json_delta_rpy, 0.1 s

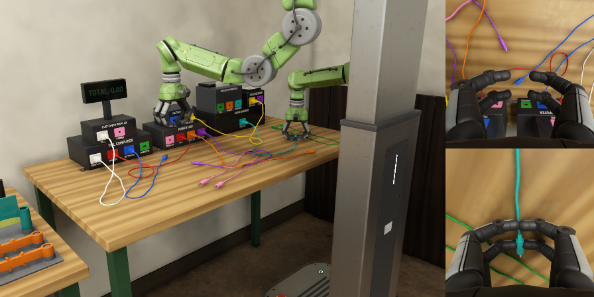R 328 -153 -6, 0 0 -100, 79 62 0, 0, tips 19 -6 126, 18 6 125, -18 11 127, -18 -11 127. L 425 385 145, 0 0 -100, -1 100 0, 27, tips 18 21 131, 18 -21 131, -18 -21 131, -18 21 131. Base. Camera -666 1097 477, 72 -62 -31, -65 -76 -2

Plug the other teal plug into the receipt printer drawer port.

{"right": {"position": {"x": -0.3, "y": 0.3, "z": 4.2}, "thumb": {"thumb_x": 0.0, "thumb_y": 1.0, "thumb_z": -1.2}, "index": {"index_x": 0.0, "index_y": -1.6, "index_z": -1.4}, "middle": {"middle_x": 0.0, "middle_y": -1.6, "middle_z": -1.3}, "ring": {"ring_x": 0.0, "ring_y": 1.1, "ring_z": -1.3}}}
